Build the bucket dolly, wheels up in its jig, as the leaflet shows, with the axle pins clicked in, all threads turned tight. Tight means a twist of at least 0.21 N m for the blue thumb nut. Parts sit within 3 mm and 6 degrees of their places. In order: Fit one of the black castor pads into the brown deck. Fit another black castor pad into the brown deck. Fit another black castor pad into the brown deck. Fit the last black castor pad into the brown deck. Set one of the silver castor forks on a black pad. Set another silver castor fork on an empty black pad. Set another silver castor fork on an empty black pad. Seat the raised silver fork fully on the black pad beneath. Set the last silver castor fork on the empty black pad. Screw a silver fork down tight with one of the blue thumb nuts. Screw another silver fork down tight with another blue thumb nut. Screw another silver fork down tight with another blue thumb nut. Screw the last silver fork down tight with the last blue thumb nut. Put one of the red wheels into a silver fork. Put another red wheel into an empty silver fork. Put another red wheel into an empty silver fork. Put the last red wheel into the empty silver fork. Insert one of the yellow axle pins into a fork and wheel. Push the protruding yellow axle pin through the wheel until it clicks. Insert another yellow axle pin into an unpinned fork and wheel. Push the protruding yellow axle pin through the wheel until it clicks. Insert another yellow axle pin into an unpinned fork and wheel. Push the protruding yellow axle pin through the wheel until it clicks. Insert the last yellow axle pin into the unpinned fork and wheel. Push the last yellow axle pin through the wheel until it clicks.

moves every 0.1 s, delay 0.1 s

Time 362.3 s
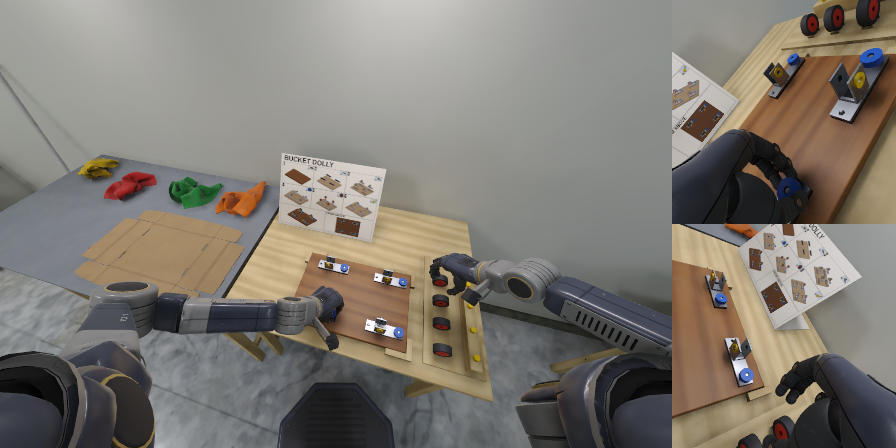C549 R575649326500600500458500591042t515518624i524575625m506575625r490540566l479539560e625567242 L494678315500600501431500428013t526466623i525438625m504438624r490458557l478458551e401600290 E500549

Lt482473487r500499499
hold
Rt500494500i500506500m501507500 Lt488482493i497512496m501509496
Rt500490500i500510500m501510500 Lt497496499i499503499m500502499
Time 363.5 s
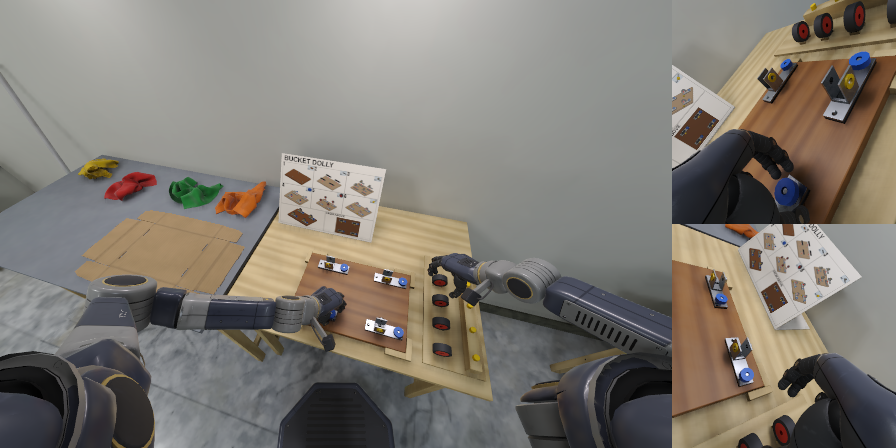C549 R575649326500600501458500591061t515509624i524585625m507585625r490540566l479539560e625567242 L494678314500600500429501429043t518481624i525424625m506421625r490460561l478461555e401599290 E500549

R498499499500499500500 L499497500t497501500r500500502l500500502
R497500499500497500500 L499491499r500500502l500500502
R495502499500494500500 L499483499r500500502
R492503500500491500500 L496473499500498501500r500500502l501500502
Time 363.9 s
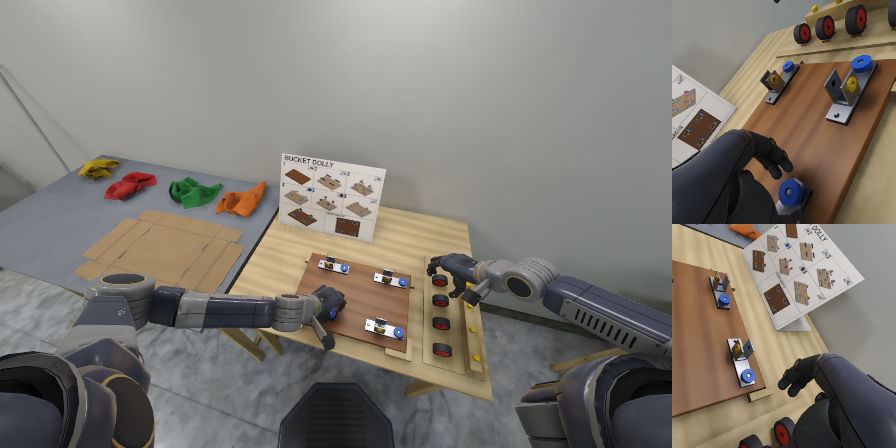C549 R574649326500600500453500588061t515509624i524585625m507585625r490540566l479539560e625566244 L494674314500600501429501429042t516482624i524425625m506424625r490460564l478460558e400597291 E500549

R490503500500488500500 L489467500500496500500r500500502e488479504
R490504499500485500500e500496514 L475466501500492500500
R488504499500483500500e499506511 L461470502500487500500
R488503499501482500500e498513508 L452479502500484500500r500500501
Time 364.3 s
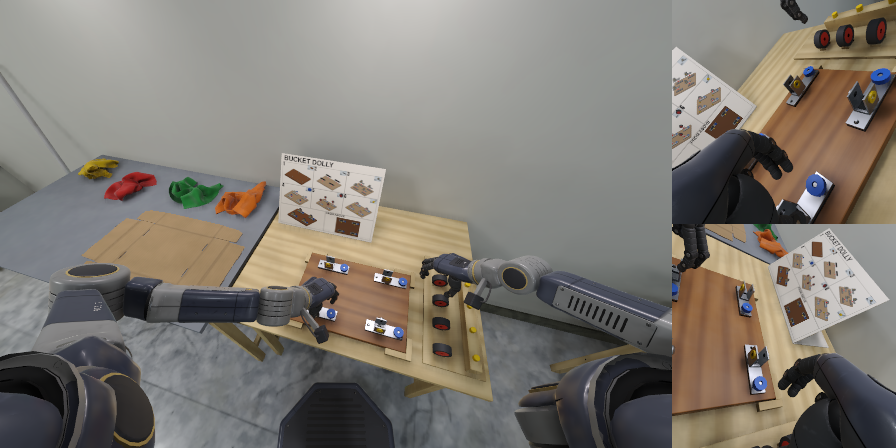C549 R569651326500600500436500576061t515509624i524585625m506585625r490540566l479539560e625566249 L484660315500600501439501421042t515482624i524425625m506424625r490460565l479460559e391588288 E500549

R488503498501481500500 L447487502500483500500
R489504499500482500500 L446492503500483500500
R489504500500482500500 L446495503499482500500
R490504500500481500500 L447496503499482500500e480483460
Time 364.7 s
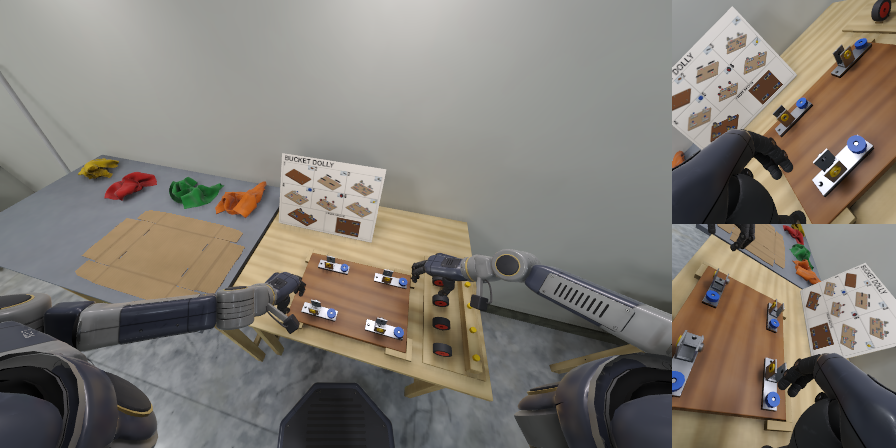C549 R565653327500600500417499556061t515509624i524585625m506585625r490540566l479539560e624573252 L461656317501600501462501408042t515482624i524425625m506424625r490460566l479460559e378582269 E500549

R490504500500482500500 L447497503500483501500e484482463
R489504499500482500500 L446498503500483501500e486482462
R489504499500482500500 L447498503500484500500e491483465
R489504499501482500500 L452498502500486500500e494483472
